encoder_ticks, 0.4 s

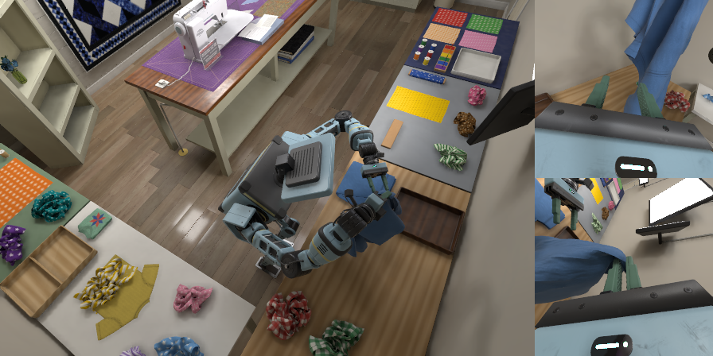R joints 140 19 -45 65 -74 72 -98, 564 -28 625, 32 91 -27, 13 24 96, 9. L joints 124 69 -75 121 99 -25 2, 536 164 377, 59 -79 -16, -80 -60 -1, 50. Torso joints 372. Base. Camera 532 -683 1576, -34 46 -82, 87 49 -8
3637,2267,1539,2789,1200,2867,933,9,3458,2828,1198,3426,3176,1766,2070,50,372,0,0,2048

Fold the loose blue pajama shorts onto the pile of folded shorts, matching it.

3637,2267,1539,2789,1201,2866,934,6,3449,2747,1211,3450,2786,1793,2459,44,372,0,0,2048
